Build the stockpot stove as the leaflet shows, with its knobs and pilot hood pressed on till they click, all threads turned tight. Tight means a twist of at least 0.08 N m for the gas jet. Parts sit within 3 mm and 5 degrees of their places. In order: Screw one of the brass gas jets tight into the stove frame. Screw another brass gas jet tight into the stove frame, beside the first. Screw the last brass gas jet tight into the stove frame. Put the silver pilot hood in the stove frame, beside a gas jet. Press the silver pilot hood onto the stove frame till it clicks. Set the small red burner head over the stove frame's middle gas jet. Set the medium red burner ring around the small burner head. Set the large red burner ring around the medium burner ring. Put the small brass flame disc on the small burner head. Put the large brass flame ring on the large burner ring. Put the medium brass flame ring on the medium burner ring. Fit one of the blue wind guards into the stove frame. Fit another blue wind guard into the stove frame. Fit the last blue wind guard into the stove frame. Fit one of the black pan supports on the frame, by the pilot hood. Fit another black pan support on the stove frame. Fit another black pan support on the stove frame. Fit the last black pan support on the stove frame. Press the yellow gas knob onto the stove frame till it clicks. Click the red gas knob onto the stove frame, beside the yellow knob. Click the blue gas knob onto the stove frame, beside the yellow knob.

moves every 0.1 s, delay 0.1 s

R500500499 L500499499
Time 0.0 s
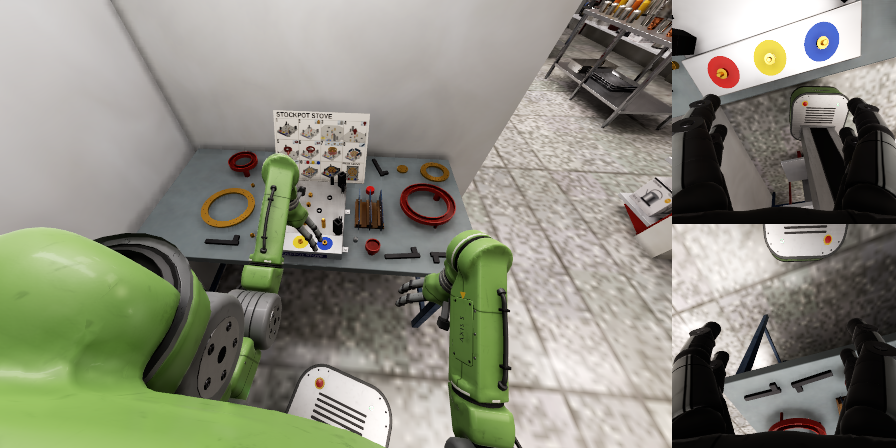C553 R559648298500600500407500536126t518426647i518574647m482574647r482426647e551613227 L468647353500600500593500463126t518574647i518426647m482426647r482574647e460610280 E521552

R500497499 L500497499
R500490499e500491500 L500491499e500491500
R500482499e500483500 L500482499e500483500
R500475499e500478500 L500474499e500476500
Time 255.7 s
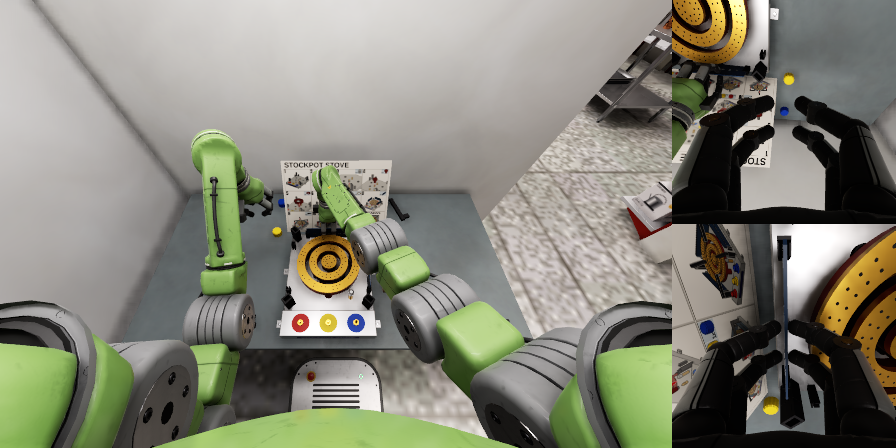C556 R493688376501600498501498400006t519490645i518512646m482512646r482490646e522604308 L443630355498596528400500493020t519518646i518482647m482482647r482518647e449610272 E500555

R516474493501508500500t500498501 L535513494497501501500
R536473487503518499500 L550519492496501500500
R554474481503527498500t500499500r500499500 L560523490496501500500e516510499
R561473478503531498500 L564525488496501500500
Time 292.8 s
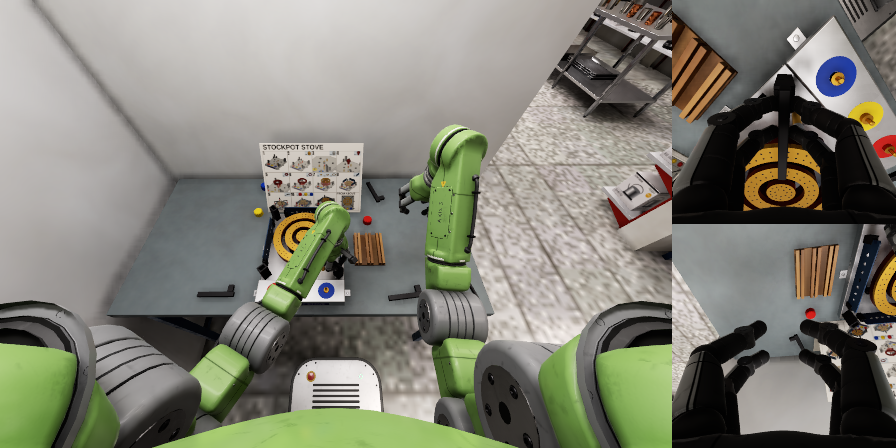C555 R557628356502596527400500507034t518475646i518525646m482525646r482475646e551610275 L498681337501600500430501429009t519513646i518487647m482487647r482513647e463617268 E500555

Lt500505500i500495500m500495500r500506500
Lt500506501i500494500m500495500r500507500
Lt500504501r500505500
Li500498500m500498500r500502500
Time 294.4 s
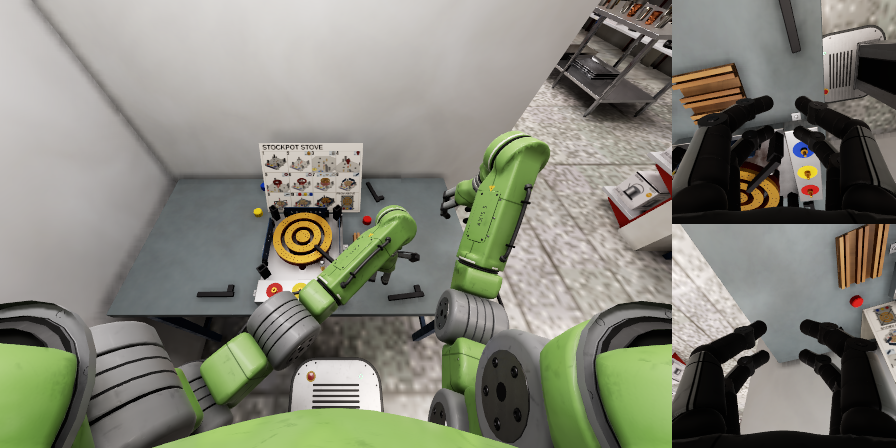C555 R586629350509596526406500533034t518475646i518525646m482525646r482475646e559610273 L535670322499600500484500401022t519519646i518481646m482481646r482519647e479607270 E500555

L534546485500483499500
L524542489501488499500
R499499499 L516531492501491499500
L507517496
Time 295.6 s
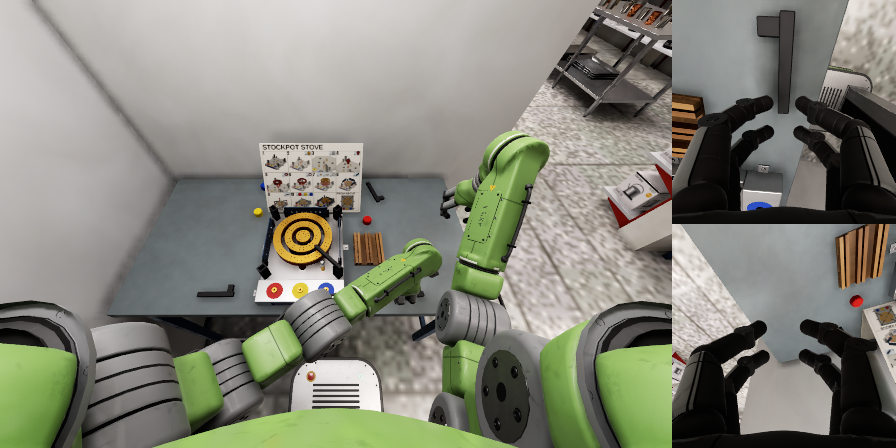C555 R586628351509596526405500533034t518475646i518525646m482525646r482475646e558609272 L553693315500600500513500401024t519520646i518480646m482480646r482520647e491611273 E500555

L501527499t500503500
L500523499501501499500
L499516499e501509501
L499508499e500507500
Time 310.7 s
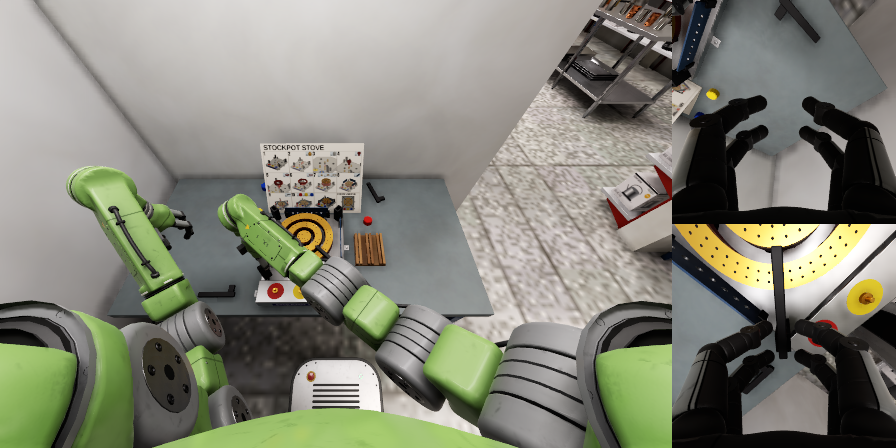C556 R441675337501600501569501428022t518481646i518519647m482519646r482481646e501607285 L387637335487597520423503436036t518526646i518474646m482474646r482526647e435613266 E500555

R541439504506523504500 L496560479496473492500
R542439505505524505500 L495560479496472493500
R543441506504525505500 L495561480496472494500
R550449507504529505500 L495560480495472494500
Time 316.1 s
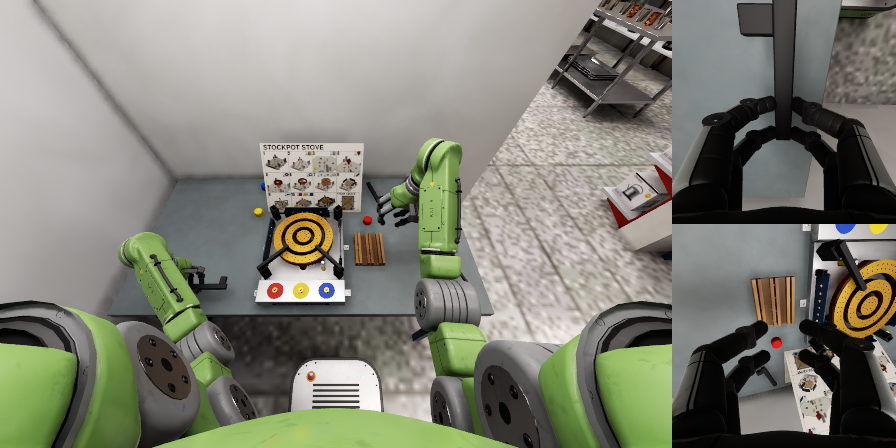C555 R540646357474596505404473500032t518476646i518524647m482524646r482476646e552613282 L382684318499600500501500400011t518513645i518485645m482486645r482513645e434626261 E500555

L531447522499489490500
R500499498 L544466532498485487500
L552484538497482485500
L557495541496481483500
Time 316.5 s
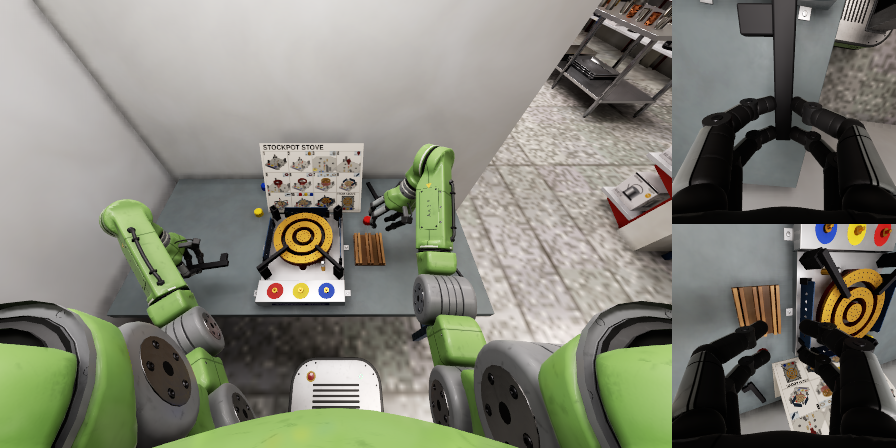C555 R536650357466594500406466500032t518476646i518524647m482524646r482476646e552615284 L393663327510600500514499401011t518513645i518485645m482486645r482513645e433613266 E500555

L558498542496480483500
L558499542495480483500
L558499542494480483500
L558499541493481483500
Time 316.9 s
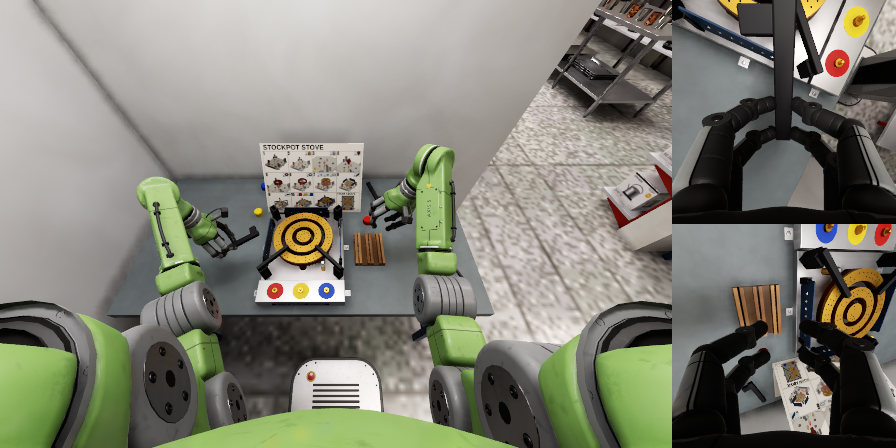C556 R536650357466594500406466500032t518476646i518524647m482524646r482476646e552615284 L416662344531595499539486409011t518513645i518485645m482486645r482513645e433606276 E500555

L560499538492481483500e503497529
Re500496500 L563499530491481483500e507506522
L567499520490482483500e512509513
L569498506489483483500e516508501
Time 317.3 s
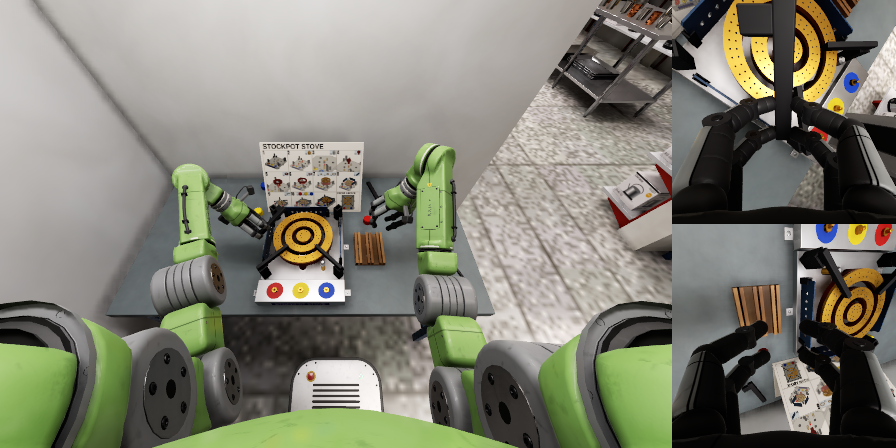C556 R536649357466594500406466500032t518476646i518524647m482524646r482476646e552614283 L438662358550587499555468423011t518513645i518485645m482486645r482513645e435603287 E500555

L570499492488484483500
L570499483488485484500
L570499479487486484500
L569499478486487484500
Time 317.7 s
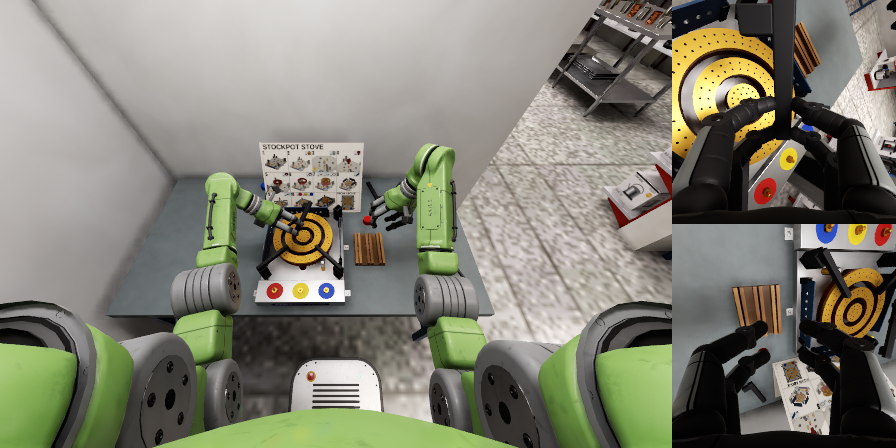C556 R536650357466594500406466500032t518476646i518524647m482524646r482476646e552613283 L469662358570572499560441446011t518513645i518485645m482486645r482513645e442606283 E500555

L568500478486488484500
L568501478485489485500
L568500478484489485500
L568500478484490484500t500477488r500467481
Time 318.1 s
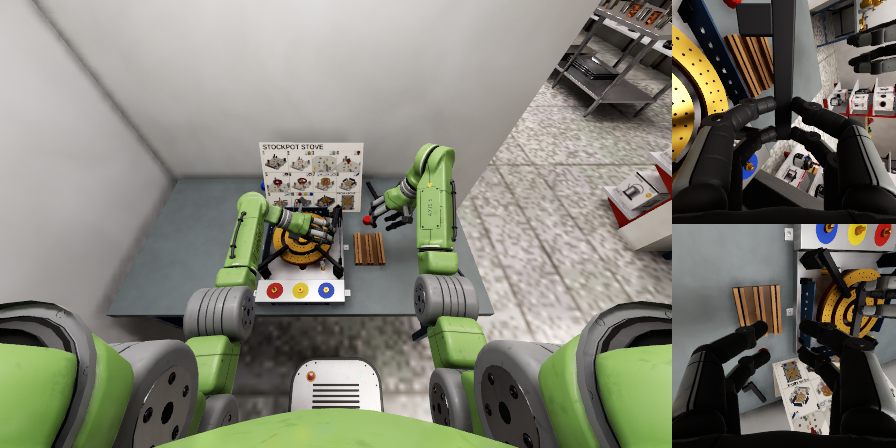C555 R536650357466594500406466500032t518476646i518524647m482524646r482476646e552613283 L494662351582558500555423467011t518513645i518485645m482486645r482513645e449609275 E500555

L565500478485491485500
L553500482487494487500
L539500486490495490500
L521500492
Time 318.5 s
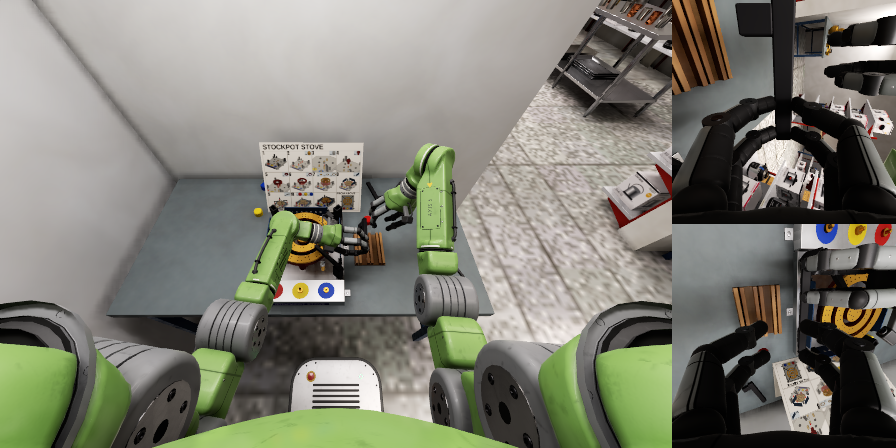C555 R536650357466594500406466500032t518476646i518524647m482524646r482476646e552613283 L524662342592539499539408495011t518513645i518485645m482486645r482513645e454612270 E500555

hold
L500498500500500499500
hold
hold
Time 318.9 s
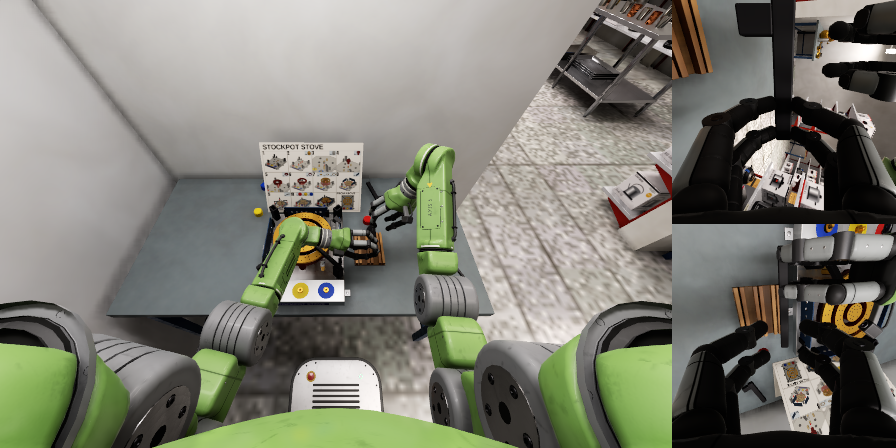C555 R536650357466594500406466500032t518476646i518524647m482524646r482476646e552613283 L529662340594534500534406500011t518513645i518485645m482486645r482513645e456613269 E500555

hold
L500499498501500500500
hold
R499499498
hold
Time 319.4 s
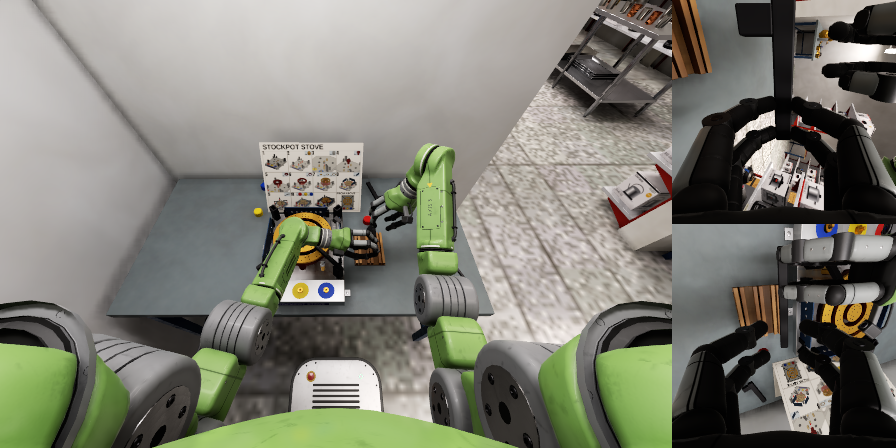C555 R536650357466594500406466500032t518476646i518524647m482524646r482476646e552613283 L529662340594534500534406500011t518513645i518485645m482486645r482513645e456613269 E500555

R499499499
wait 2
B503501500
Li500536478 B513504501
B525507501
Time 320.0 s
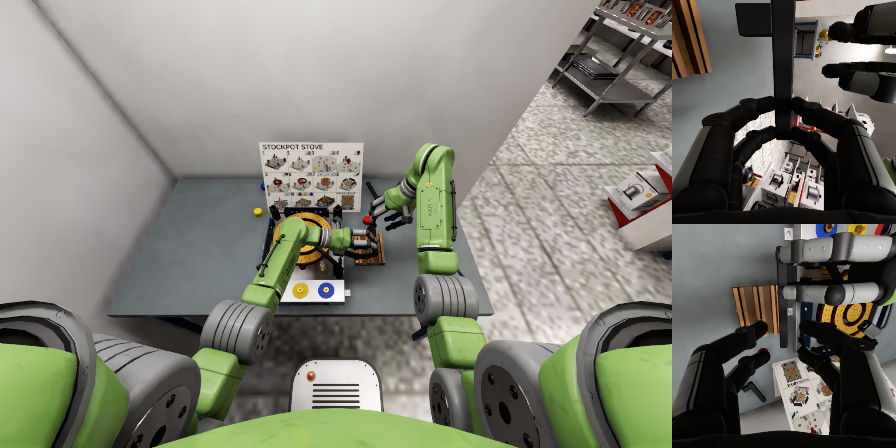C555 R536649357466594500406466500032t518476646i518524647m482524646r482476646e552613284 L529662340594534500534406500011t518513645i518485645m482486645r482513645e456613270 E500555

B533510502
B532510502
L497501504 B524507502
hold
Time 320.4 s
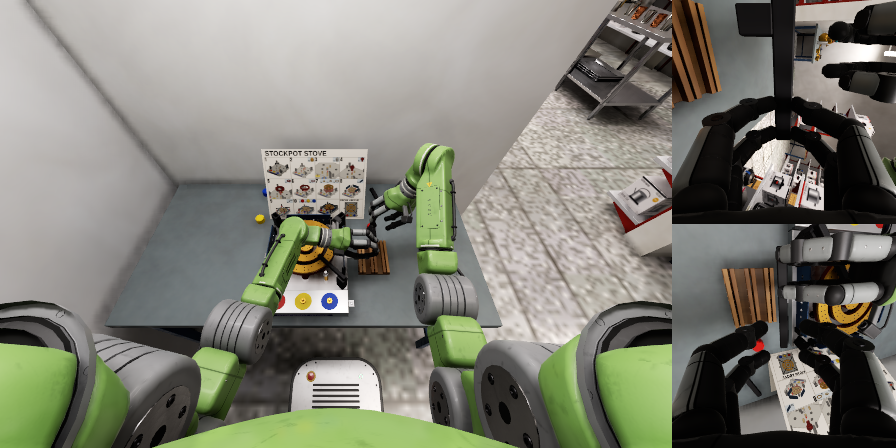C555 R536650358466594500406466500032t518476646i518524647m482524646r482476646e552613284 L529662341594534500534406500011t518513645i518485645m482486645r482513645e455613270 E500555

hold
hold
hold
hold
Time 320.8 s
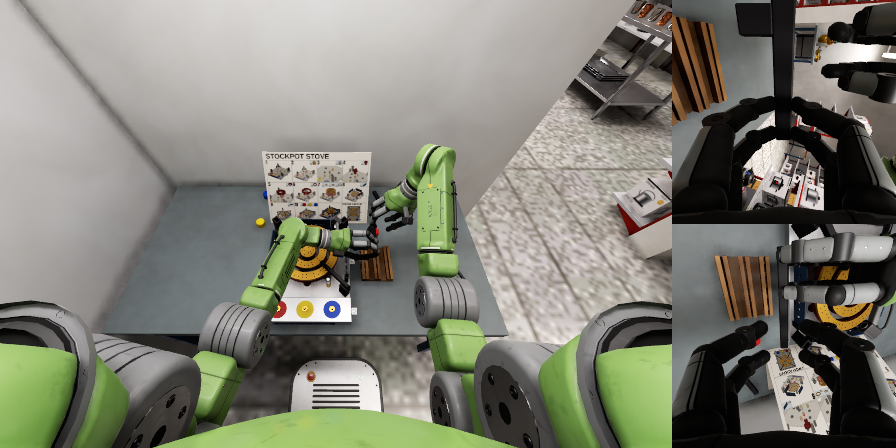C556 R536650355466594500406466500032t518476646i518524647m482524646r482476646e553613279 L530662338594534500534406500011t518513645i518485645m482486645r482513645e456613265 E500555

hold
hold
hold
hold
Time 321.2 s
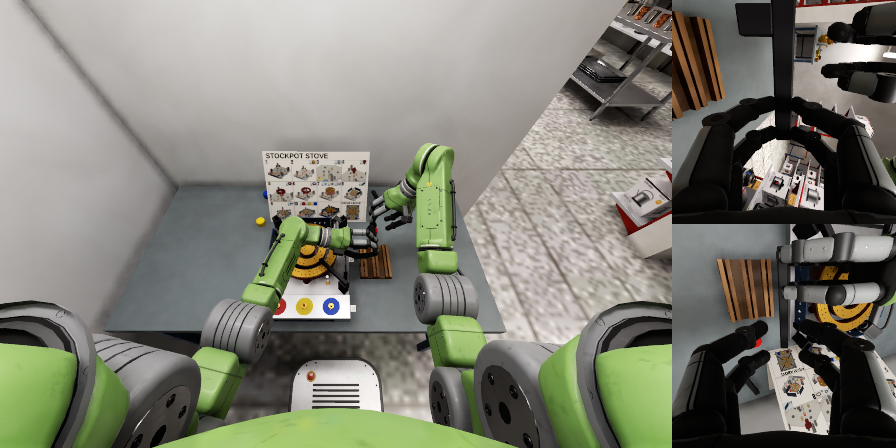C556 R536650357466594500406466500032t518476646i518524647m482524646r482476646e552613284 L529662341594534500534406500011t518513645i518485645m482486645r482513645e456613270 E500555

hold
hold
L500498499
hold
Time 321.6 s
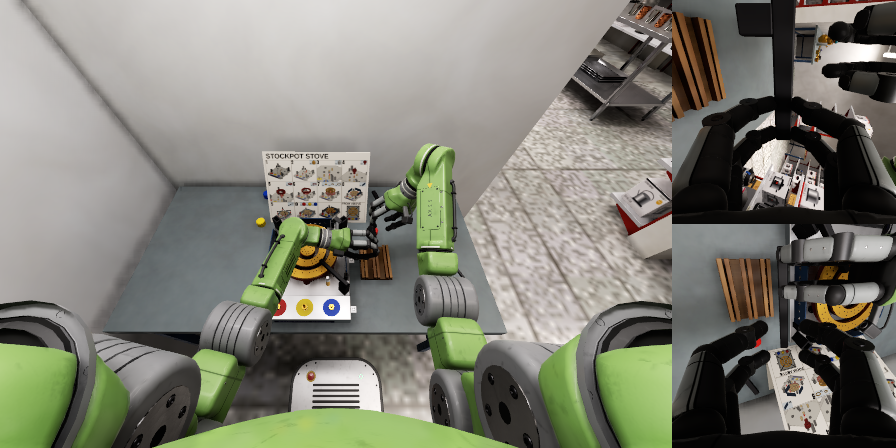C555 R536649357466594500406466500032t518476646i518524647m482524646r482476646e552613284 L529662340594534500534406500011t518513645i518485645m482486645r482513645e456613270 E500555

L499500502
hold
hold
R497507498500500500500
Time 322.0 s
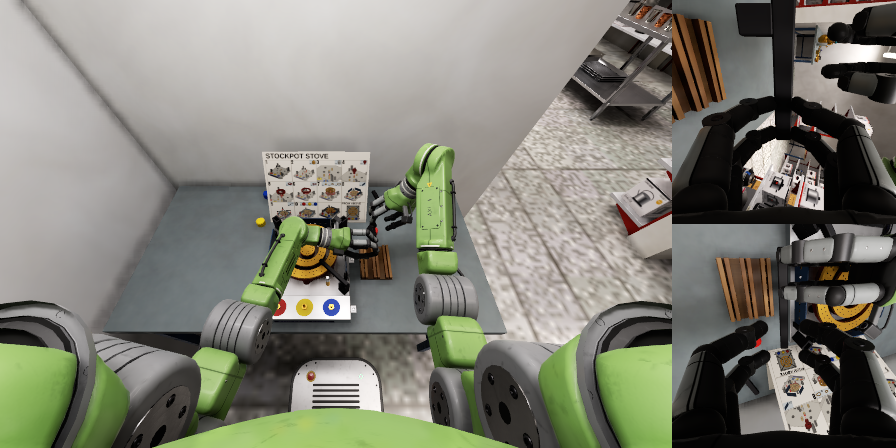C556 R536650357466594500406466500032t518476646i518524647m482524646r482476646e552613283 L529662340594534500534406500011t518513645i518485645m482486645r482513645e456613269 E500555

R492520499499500500500
R489528499
R489527500499500500500
R493518500
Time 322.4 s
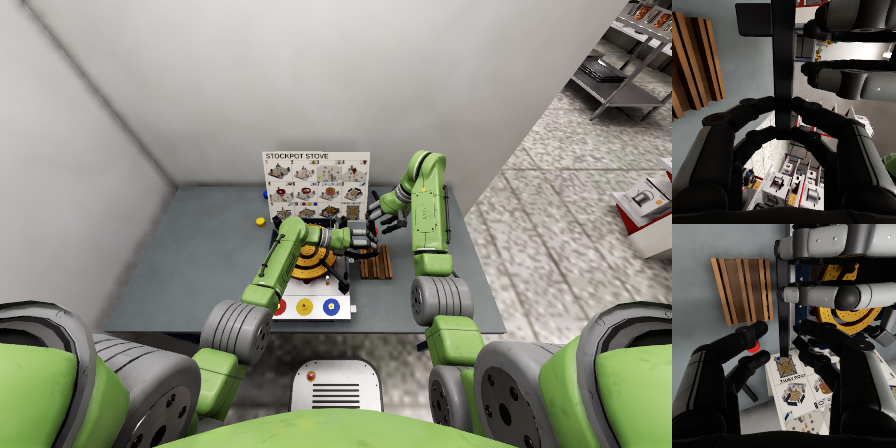C555 R533657358466594498406466501032t518476646i518524647m482524646r482476646e551617284 L529662341594534500534406500011t518513645i518485645m482486645r482513645e456613270 E500555

R496508499
R499501498
hold
hold
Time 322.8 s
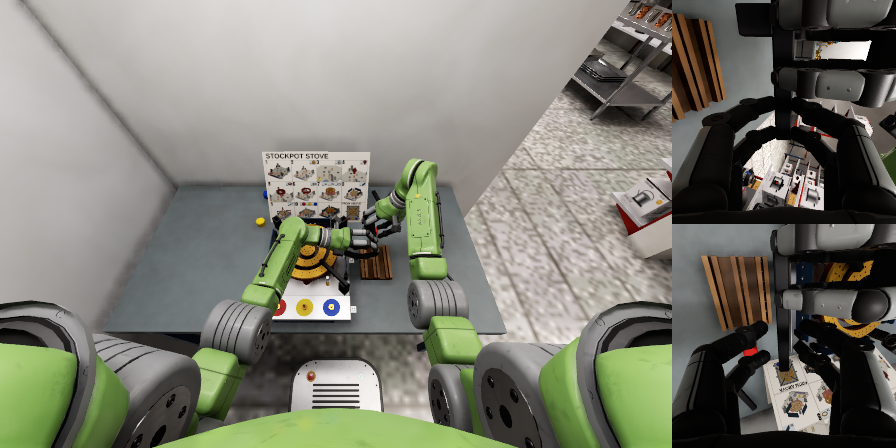C556 R531662357466594498406466501032t518476646i518524647m482524646r482476646e550619283 L529662340594534500534406500011t518513645i518485645m482486645r482513645e456613269 E500555

hold
hold
R499500500
R499499500
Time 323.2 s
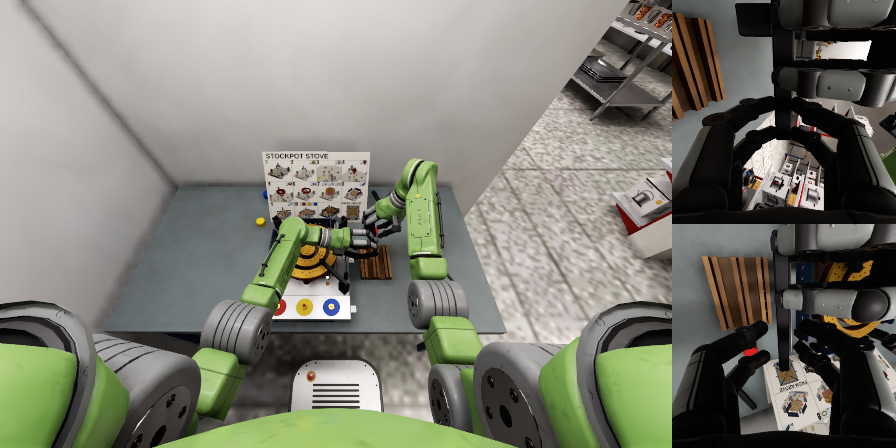C555 R531662358466594498406466501032t518476646i518524647m482524646r482476646e550619283 L529662341594534500534406500011t518513645i518485645m482486645r482513645e456613270 E500555

hold
R500499499
hold
Rt500503500i500496500m500497500r500503500
Rt500504500i500494500m500496500r500505500
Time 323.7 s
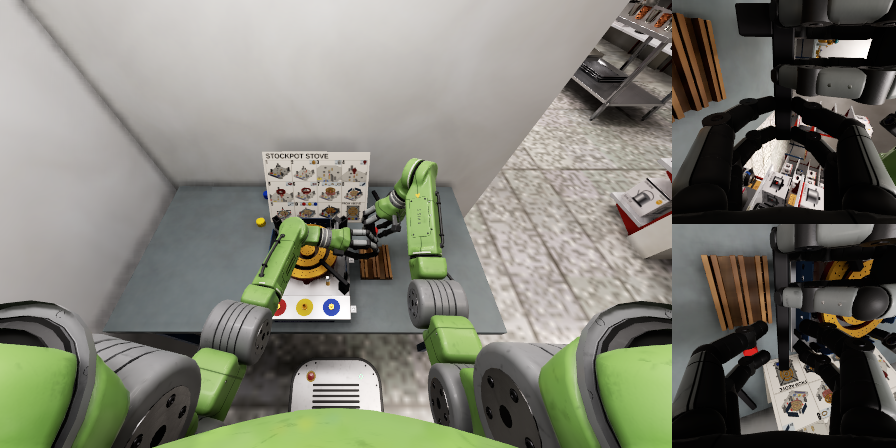C555 R531662358466594498406466501032t518476646i518524647m482524646r482476646e550619284 L529662340594534500534406500011t518513645i518485645m482486645r482513645e456613270 E500555

Rt500504500m500496500
Rt500504500i500494499m500496500r500505500
Rt500504500i500494500m500496500r500505500
Rt500504500i500495500m500496500r500505500
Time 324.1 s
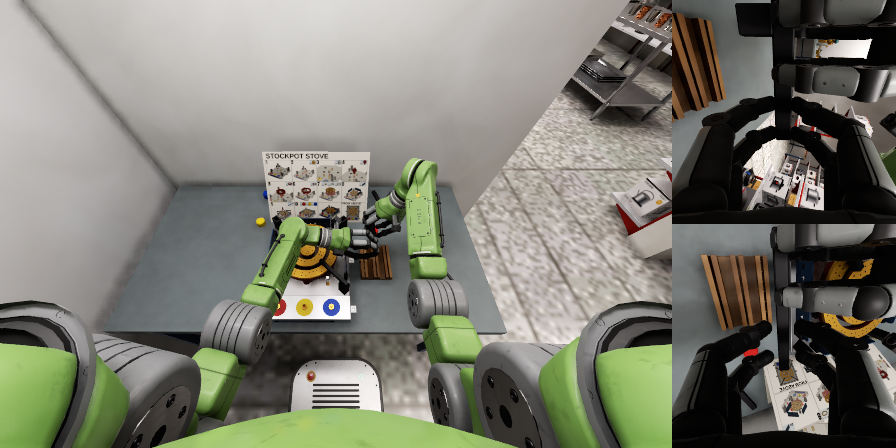C556 R531662358466594498406466501021t518481646i518518647m482520646r482481646e550619283 L529662340594534500534406500011t518513645i518485645m482486645r482513645e456613269 E500555

Rt500504500i500495500m500496500r500505500
Rt500504500i500494500m500496500r500505500
Rt500504500i500495500m500496500r500505500
Rt500504500i500499500m500496500r500501500
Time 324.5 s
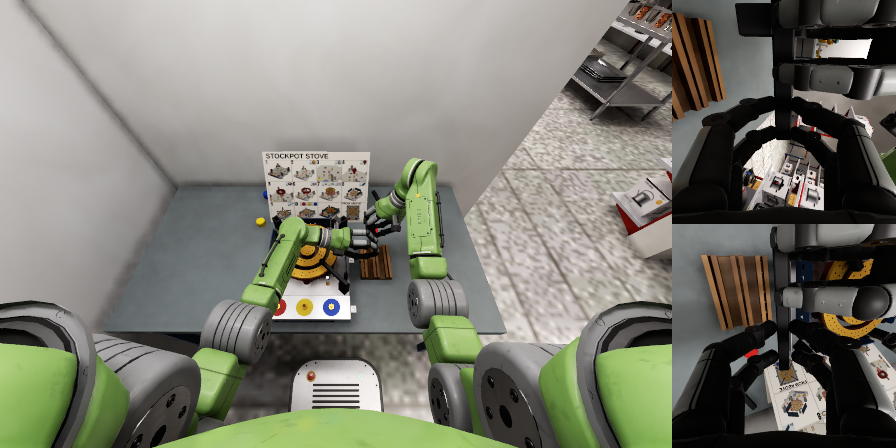C556 R531662358466594498406466501010t518486646i518512647m482515646r482486647e550619284 L529662340594534500534406500011t518513645i518485645m482486645r482513645e456613270 E500555

Rt500499500i500500499m500495500
Rm500498500r500500499
Rt500514494i500478490m500483492r500521491
Rt500526487i500463478m500467480r500536479
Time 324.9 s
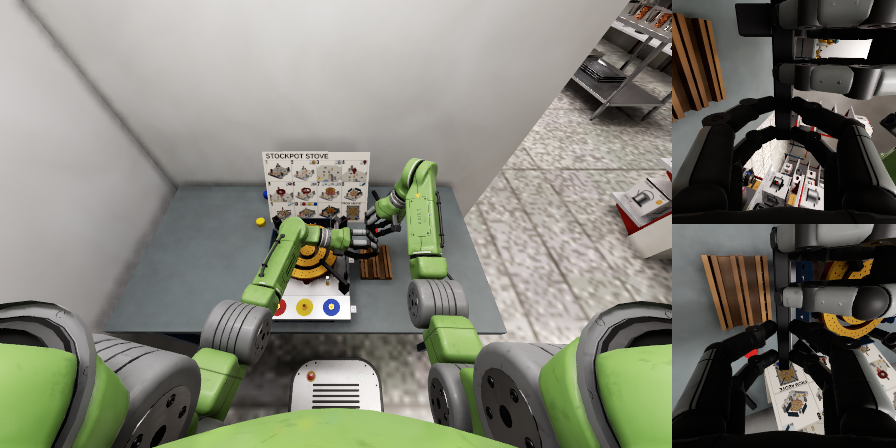C556 R531662358466594498406466501010t518486647i518512647m482512647r482486647e550619284 L529662340594534500534406500011t518513645i518485645m482486645r482513645e456613269 E500555

Rt500532480i500455467m500458469r500544468
Lt500478488i500536477m500536478r500468482
Rr500542469
Rt500530481
hold
L500499499500500500500t500484493i500527486m500526487r500476489
Lt500495498i500509497m500508497r500493498
Lt500501500i500499500m500499500r500501500
Lt500501500i500499500m500499500
Lt500502500i500499500m500499500r500501500
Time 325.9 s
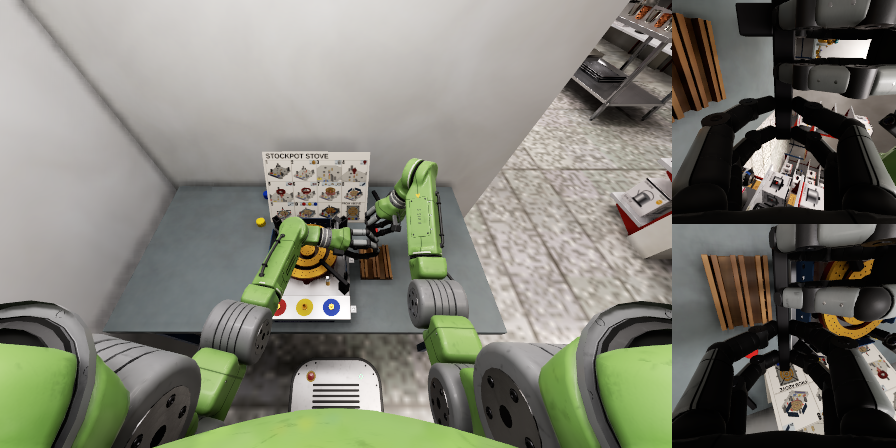C556 R531662358466594498406466501005t518489646i518510646m482510646r482489646e550619284 L529662341594534500534406500015t518514645i518483646m482484646r482515646e456613270 E500555

Lt500502500i500499500m500499500r500502500
Lt500506500i500494500m500494500r500507500
Lt500508500i500492500m500491500r500508500
Lt500507500m500493500
Lt500504501i500497501r500504501
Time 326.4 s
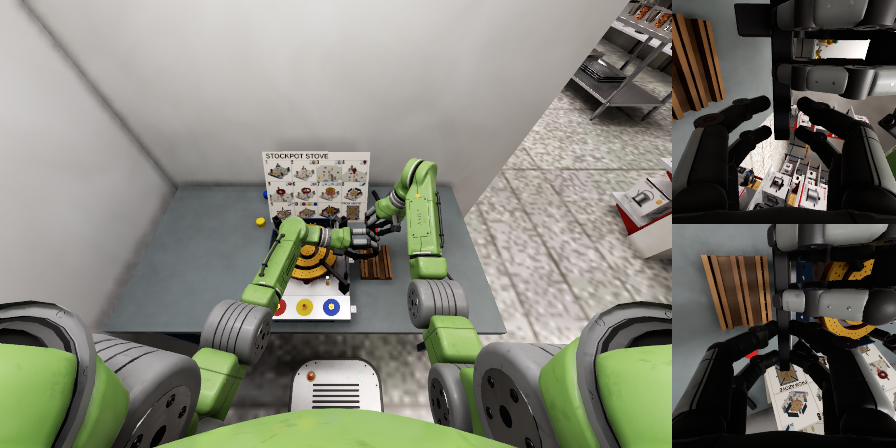C556 R531662358466594498406466501005t518489646i518510646m482510646r482489646e550619283 L529662341594534500534406500029t518522646i518477646m482477646r482522646e456613270 E500555

L496499498
L485495498e495503496
L473489499503501501500e492503494
L464485501512504505500e491499492
